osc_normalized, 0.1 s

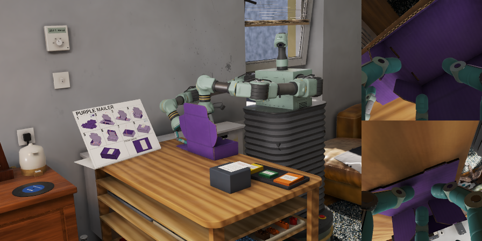R 537 -231 771, -13 63 -77, -63 55 56, 27, tips 0 -19 145, 20 11 146, -19 12 147. L 544 -68 856, 2 1 -100, 11 99 2, 60, tips 0 38 147, 33 -19 147, -33 -19 146. Base. Camera 1780 1462 1312, -56 -80 -20, -81 58 -6

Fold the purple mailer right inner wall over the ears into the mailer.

[0.000, 0.000, 0.000, 0.000, 0.000, 0.000, 0.48, 0.000, -0.008, 0.003, 0.000, 0.000, 0.000, 0.000, 0.000, 0.000, 0.016, -0.126, -0.036, 0.004, 0.002, 0.007, 0.16, 0.000, 0.000, 0.000, 0.000, 0.000, 0.000, 0.000, 0.000, 0.000, 0.000, 0.000, 0.000]
